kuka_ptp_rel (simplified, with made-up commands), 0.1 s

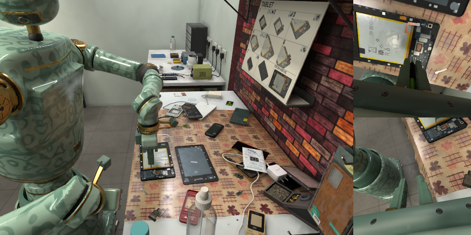R joints 3 61 0 127 124 -91 -33, 358 -242 62, -1 68 -73, 100 1 -1, 20. L joints 90 1 -88 88 112 -111 134, 451 -68 57, 1 1 -100, 18 -98 0, 10. Torso joints 223. Base. Camera 561 -659 553, -3 87 -48, 100 5 1

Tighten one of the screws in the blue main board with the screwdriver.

L: PTP_REL {A1 -0.10, A2 -0.09, A3 -0.04, A4 -0.13, A5 -0.14, A6 0.07, A7 -0.07}
L: GRIP(0.2)
